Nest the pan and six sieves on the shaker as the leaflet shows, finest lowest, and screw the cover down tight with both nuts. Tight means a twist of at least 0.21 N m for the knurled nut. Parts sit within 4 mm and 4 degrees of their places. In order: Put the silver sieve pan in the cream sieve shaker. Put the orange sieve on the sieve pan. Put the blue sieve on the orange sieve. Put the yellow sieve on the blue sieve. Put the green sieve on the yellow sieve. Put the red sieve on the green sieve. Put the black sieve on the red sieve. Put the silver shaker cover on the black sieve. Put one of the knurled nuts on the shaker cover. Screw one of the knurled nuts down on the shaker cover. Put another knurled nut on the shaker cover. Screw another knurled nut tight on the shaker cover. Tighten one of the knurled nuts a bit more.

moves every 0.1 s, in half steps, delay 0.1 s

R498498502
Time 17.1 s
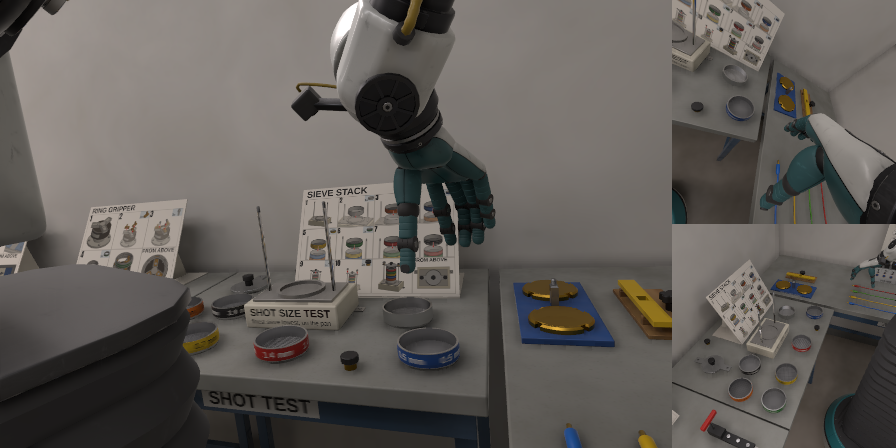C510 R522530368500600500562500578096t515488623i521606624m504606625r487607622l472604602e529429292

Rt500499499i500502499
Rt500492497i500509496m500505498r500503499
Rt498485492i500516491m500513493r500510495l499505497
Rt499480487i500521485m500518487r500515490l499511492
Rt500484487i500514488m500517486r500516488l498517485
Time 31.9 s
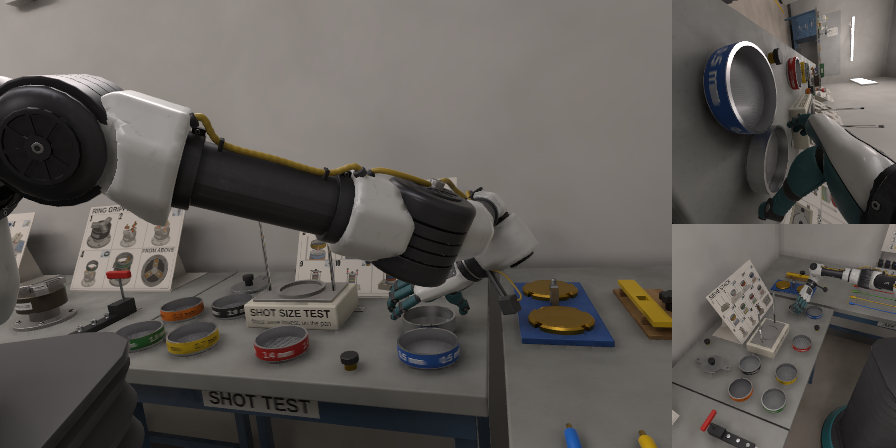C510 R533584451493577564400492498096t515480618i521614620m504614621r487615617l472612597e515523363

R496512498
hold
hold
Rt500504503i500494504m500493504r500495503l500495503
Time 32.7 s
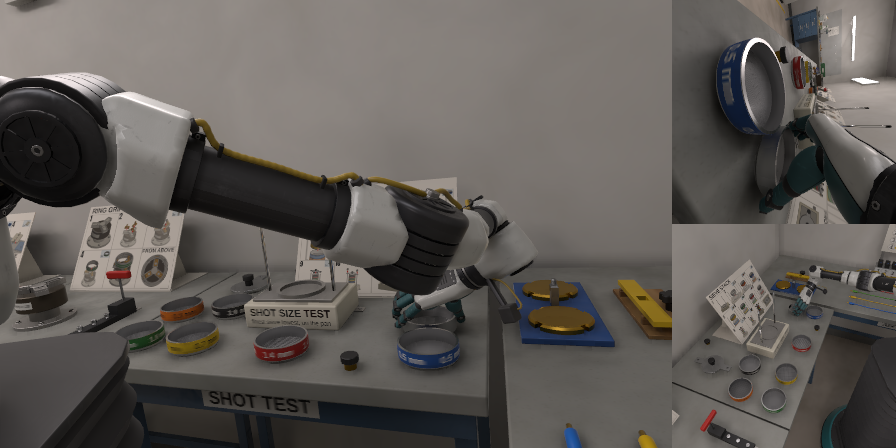C510 R533587451493577564400492498096t515485622i521605624m504603625r488604621l472601604e514525364

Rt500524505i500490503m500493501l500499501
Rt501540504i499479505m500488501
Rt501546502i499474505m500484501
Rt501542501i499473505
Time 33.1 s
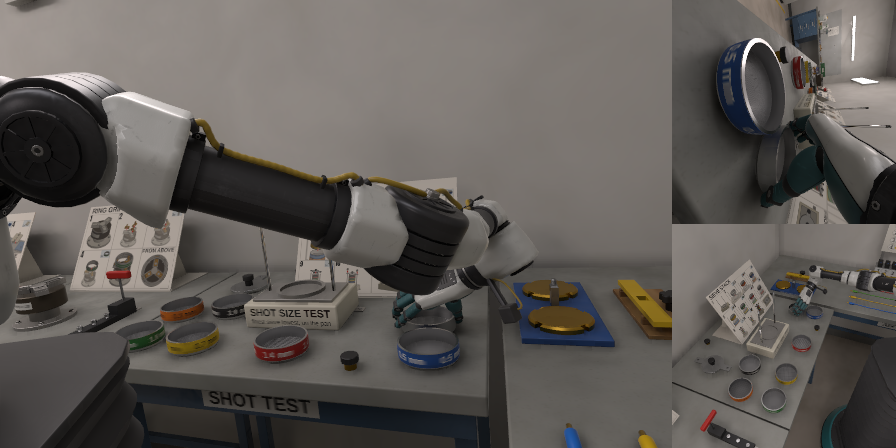C510 R533587451493577564400492498096t515492624i521608623m504604625r488600622l472600605e514525364

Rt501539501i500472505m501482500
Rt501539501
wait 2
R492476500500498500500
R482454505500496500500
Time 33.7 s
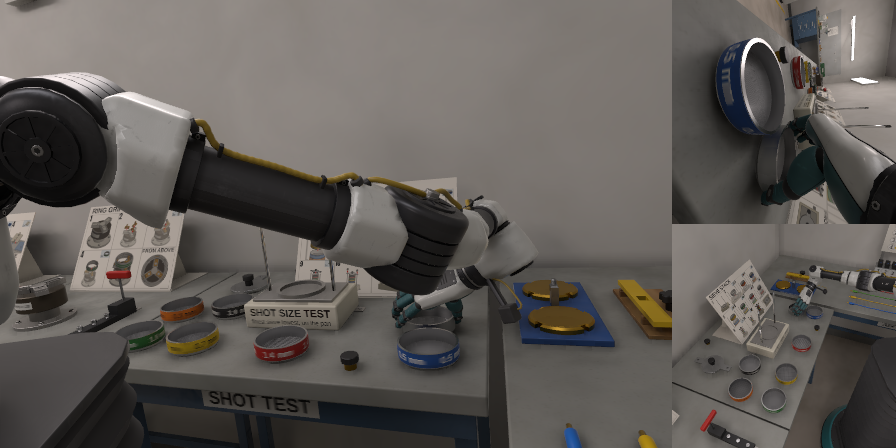C510 R533587451493577563400492498096t515492624i521606624m504604625r488600622l472599605e514525365

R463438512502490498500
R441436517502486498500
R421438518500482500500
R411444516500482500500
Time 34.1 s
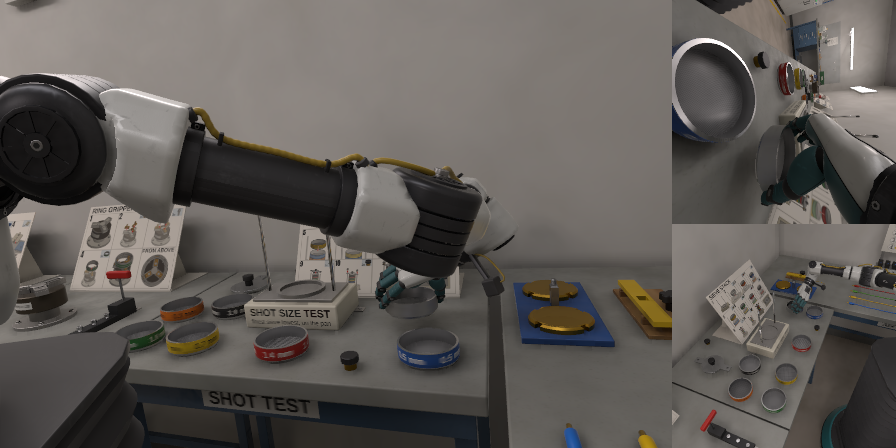C510 R524575454489577563401493491096t515492624i522605624m505604625r488600622l472599605e517520361

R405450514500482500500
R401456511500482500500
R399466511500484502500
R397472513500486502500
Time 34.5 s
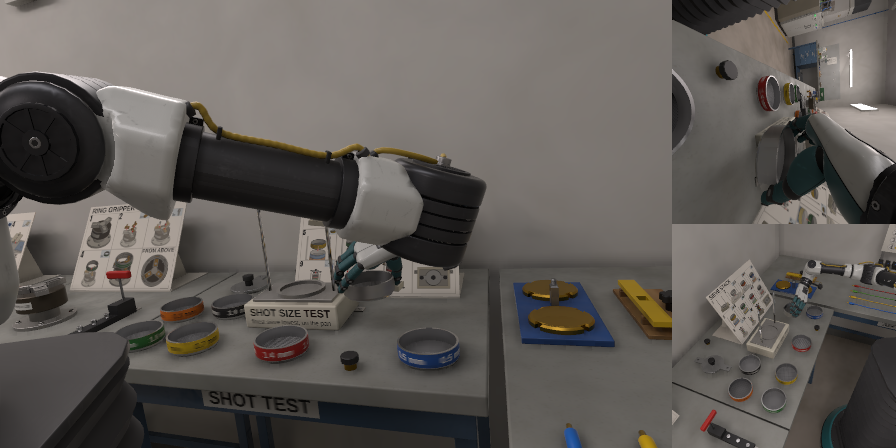C510 R504566457481577561403493478096t515492624i522605624m505604625r488600622l472599605e518518360

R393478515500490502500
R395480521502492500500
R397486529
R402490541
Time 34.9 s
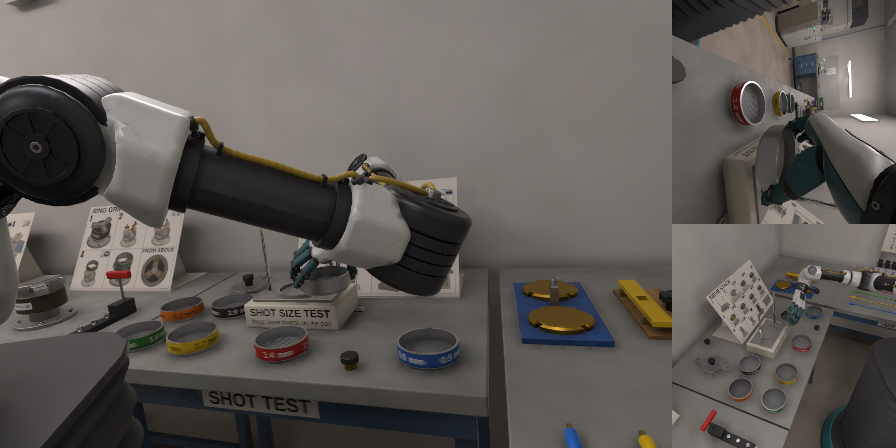C510 R483562462476577560405493471096t515492624i522605624m505604625r488600622l472599605e514525363

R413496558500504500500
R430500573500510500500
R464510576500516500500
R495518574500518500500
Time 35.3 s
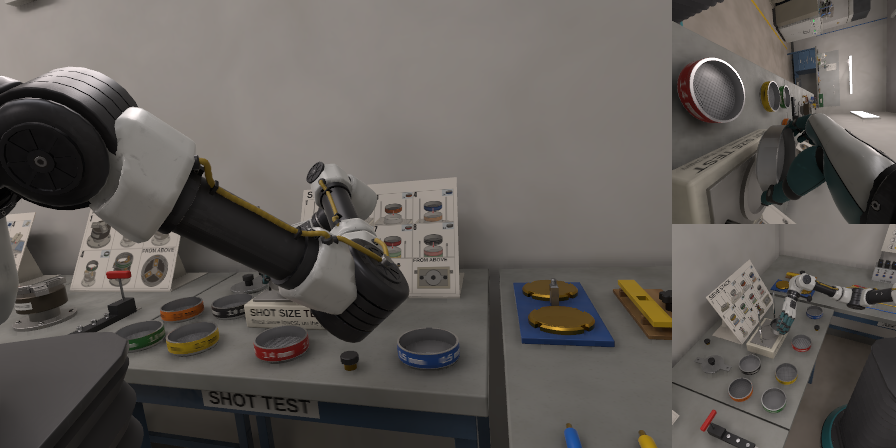C510 R466563475479577560403492475096t515492624i522605624m505604625r488600622l472599605e498542376

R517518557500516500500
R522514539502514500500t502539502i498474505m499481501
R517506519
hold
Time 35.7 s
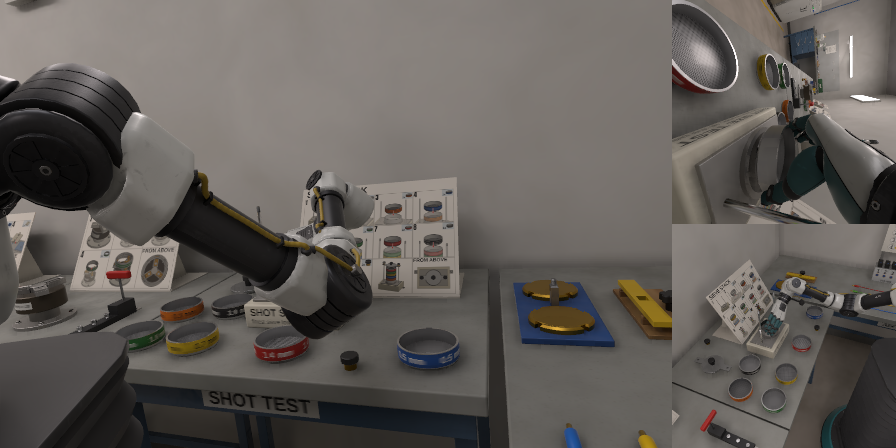C510 R469567486485577562401492486096t515492624i521606624m504604625r488600622l472599605e488545386

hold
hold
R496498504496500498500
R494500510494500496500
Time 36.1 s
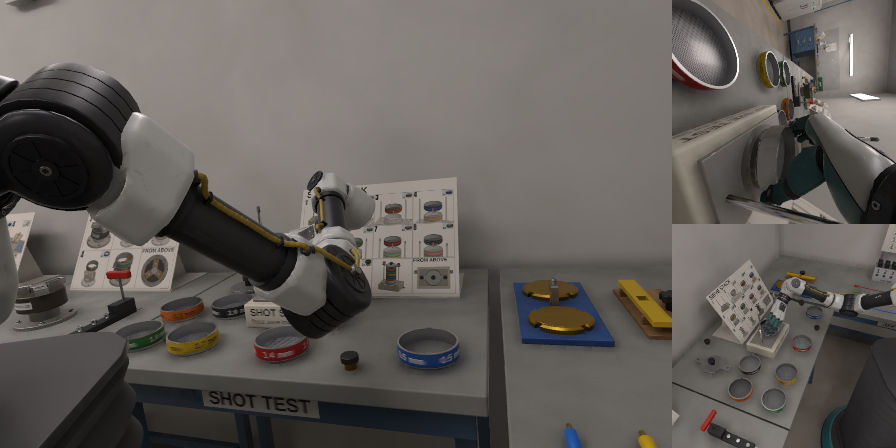C510 R470567487485577562401492486096t516492624i521606624m504604625r488600622l472599605e488545386

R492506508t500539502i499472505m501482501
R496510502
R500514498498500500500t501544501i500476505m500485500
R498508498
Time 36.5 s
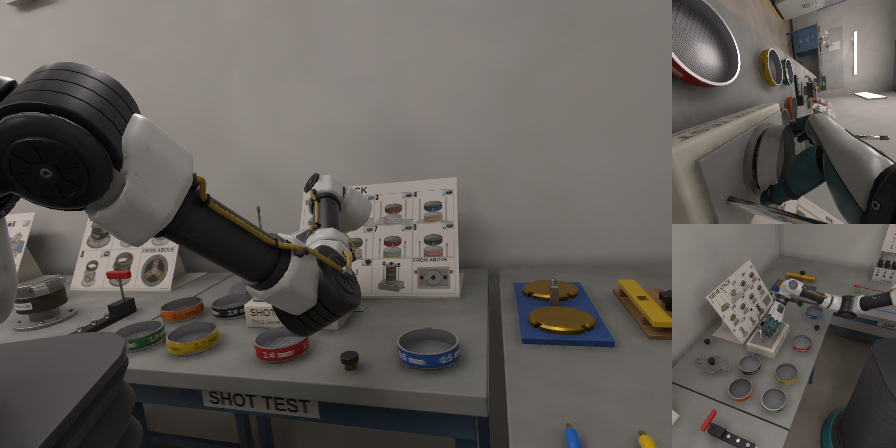C510 R469569488487578561401494486096t516492624i521606624m504604626r488600622l472599605e485545389

R498510498
R498508498t500532503i499481505m500488501
Rt500511502i499494502m500496501
Rt500499500i500499500m501501500r500501500l500501500
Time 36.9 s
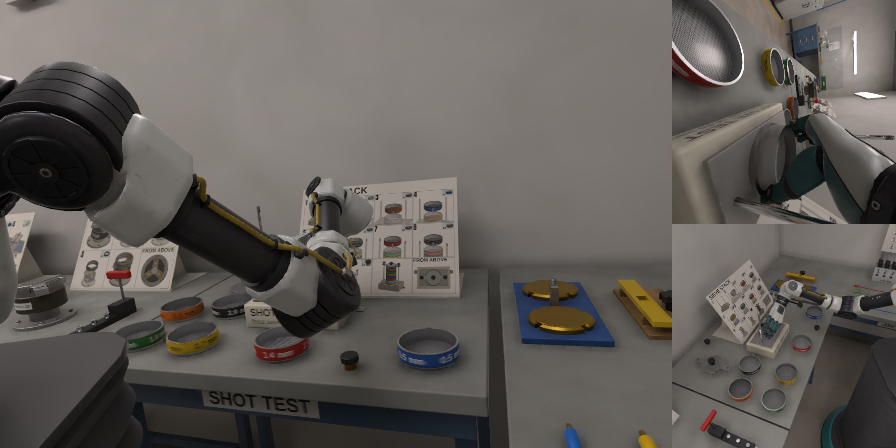C510 R469571488486578560401493487096t516492624i521609623m503605625r488600622l472599605e484546388

Rt500497499i501502498m501503499r500504500l500503499
Rt501496499i501503497m501505498r500506500l500504498
Rt500491496i501508495m500508496r500512497l500509494
Rt500491495i500504498m500504498l500508495
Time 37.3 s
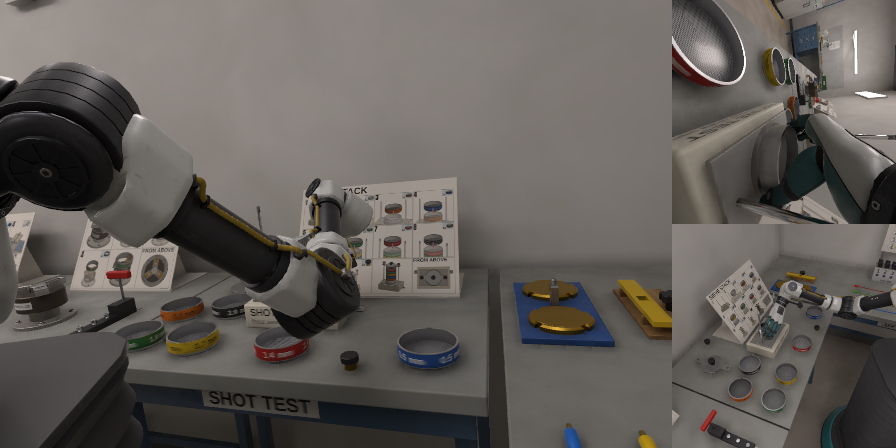C510 R469572488487579560401493487096t516486622i521611620m504609624r487605622l472603603e484546388

Rt499495497i500499501l500506496
Rt500500499
Rt499502501
Rt500501501
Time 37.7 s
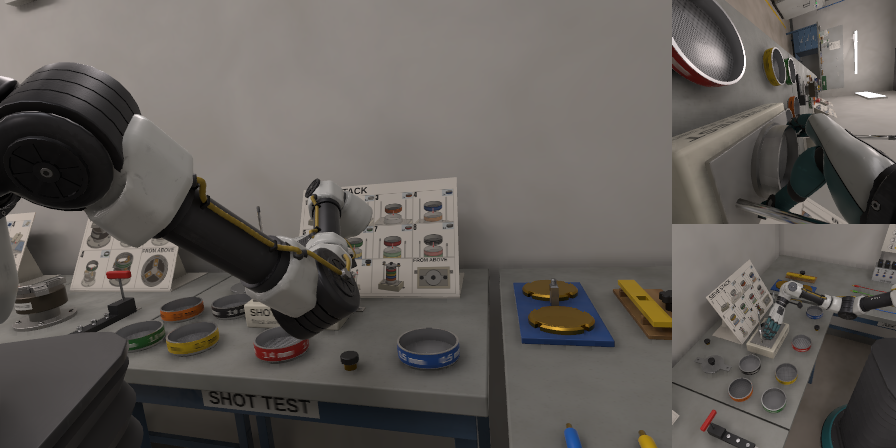C510 R469572488487579560401494487096t515481619i521612620m504612622r487613619l472610599e484546388

hold
Rt500501500
R496492496
R493478488
R487462479
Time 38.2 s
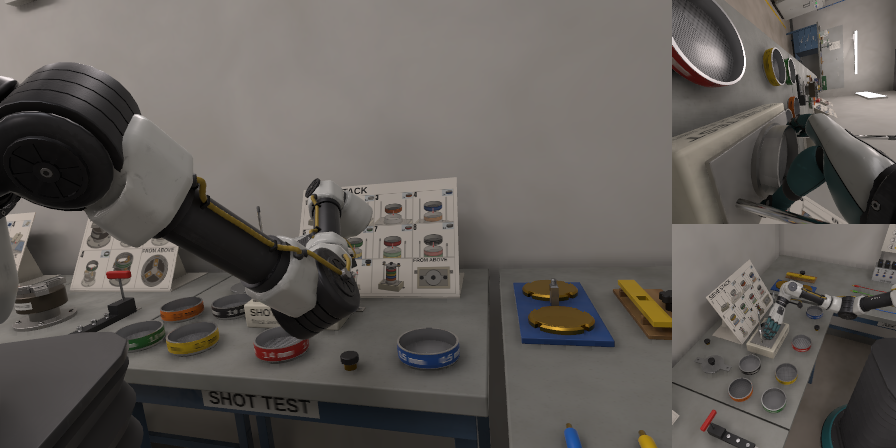C510 R469572488487579560401493487096t515482620i521612621m504612622r487613619l472610598e484546388

R481454471500498496500
R474458465500496492500
R454464458500494490500
R434472457500494492500
